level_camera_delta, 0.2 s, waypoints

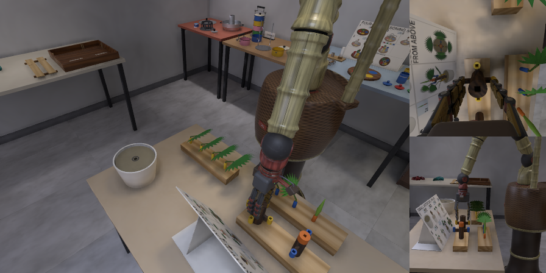R 196 690 464, 0 100 0, 74 0 68, 62. Camera 827, 0 64 77, 100 0 0

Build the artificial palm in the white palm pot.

R501500501500500500469
